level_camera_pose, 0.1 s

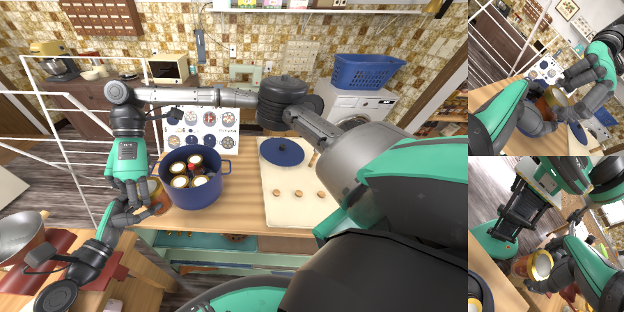R -222 334 231, -17 99 -2, 25 2 -97, 61, tips 14 4 125, 24 81 125, 6 79 125, -10 40 62, -21 39 56. L -218 374 234, 77 13 63, 63 0 -78, 57, tips 16 -12 124, 20 -84 125, 4 -84 125, -13 -83 122, -27 -78 109. Base. Head -32 42. Camera 598, 1 68 73, 100 -1 0
R445583308483599498525502403061t500500500i500500500m500500500r500500500l500500500 L445593309577513563563500422057t500500500i500500500m500500500r500500500l500500500 B500500500 E500500

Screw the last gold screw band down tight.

R445584308483599503491502400046t503535495i499480497m500483495r500500497l501500499 L446593309577513563563500422042t502456486i501527495m500514497r501506499
